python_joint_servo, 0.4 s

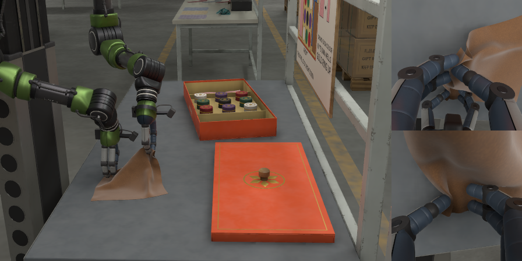R joints -21 -26 99 39 -72 86, 240 -99 816, 2 -5 -100, 22 -97 6, 20, tips 0 -16 143, 12 20 146, -12 21 146. L joints -41 -6 95 26 -59 137, 351 -74 889, -1 1 -100, 22 -98 -1, 0, tips 0 2 144, 12 -6 147, -12 -12 143. Torso joints 789. Base. Camera 958 -1426 1480, -30 89 -34, 95 31 -2
right.servo_j([-0.365, -0.459, 1.735, 0.675, -1.250, 1.498])
right.gripper.move(0.020)
right.move_thumb(0.000, -0.016, 0.143)
right.move_index(0.012, 0.020, 0.146)
right.move_middle(-0.012, 0.021, 0.146)
left.servo_j([-0.724, -0.098, 1.660, 0.453, -1.023, 2.389])
left.gripper.move(0.000)
left.move_thumb(0.000, 0.002, 0.144)
left.move_index(0.012, -0.006, 0.147)
left.move_middle(-0.012, -0.012, 0.143)
torso.move(0.789)
base.move(0.000, 0.000, 0.000)

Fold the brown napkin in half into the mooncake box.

right.servo_j([-0.360, -0.458, 1.730, 0.673, -1.250, 1.494])
right.gripper.move(0.000)
right.move_thumb(0.000, 0.002, 0.136)
right.move_index(0.012, 0.003, 0.140)
right.move_middle(-0.012, 0.004, 0.140)
left.servo_j([-0.724, -0.098, 1.661, 0.452, -1.024, 2.390])
left.move_thumb(0.000, -0.020, 0.130)
left.move_index(0.012, 0.017, 0.135)
left.move_middle(-0.012, -0.004, 0.140)
